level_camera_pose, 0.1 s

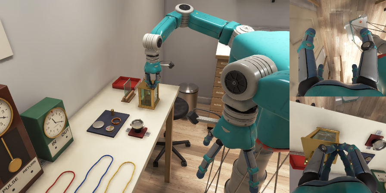R 24 462 891, -1 100 0, -81 -1 -59, 5, tips 0 -9 123, 9 0 123, 0 9 123, -9 0 123. L 176 370 321, 0 100 0, -40 0 92, 126, tips 0 73 123, 73 0 123, 0 -73 123, -73 0 123. Base. Camera 604, -2 51 86, 100 3 0
R506616473499600500419499441005t500500500i500500500m500500500r500500500 L544592330500600500460500592126t500500500i500500500m500500500r500500500 B500500500

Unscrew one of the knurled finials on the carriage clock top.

R506616473499600500417500445000t500501500i498500499m500499499r501500499
